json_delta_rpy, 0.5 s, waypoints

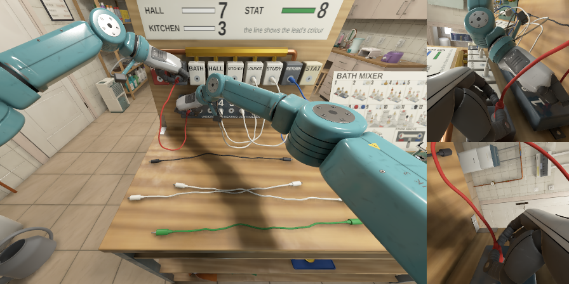R 720 107 110, 60 13 -79, -5 99 12, 2, tips 21 35 106, 19 58 108, 7 46 62. L 723 127 241, 66 -9 -75, 3 100 -9, 3, tips 18 -34 107, 19 -58 108, 6 -46 62. Base. Head 0 41. Camera 195 0 413, 75 0 -66, 0 -100 0

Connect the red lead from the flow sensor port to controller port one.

{"right": {"position": {"x": 13.2, "y": -6.1, "z": -0.9}, "rotation": {"roll": 0.0, "pitch": -0.2, "yaw": -0.7}, "grip": 0.00, "thumb": {"thumb_x": -0.2, "thumb_y": 20.3, "thumb_z": -13.5}, "index": {"index_x": 3.9, "index_y": -20.2, "index_z": -13.9}, "middle": {"middle_x": 0.0, "middle_y": 0.0, "middle_z": 0.1}}, "left": {"position": {"x": 12.5, "y": 2.8, "z": -4.0}, "rotation": {"roll": 0.1, "pitch": 0.0, "yaw": 0.4}, "grip": 0.00, "thumb": {"thumb_x": 1.9, "thumb_y": -21.5, "thumb_z": -13.7}, "index": {"index_x": 3.8, "index_y": 19.6, "index_z": -13.4}, "middle": {"middle_x": 0.0, "middle_y": 0.0, "middle_z": 0.1}}, "base": {"forward": 0.1, "left": 0.0, "turn_left": 0.0}}
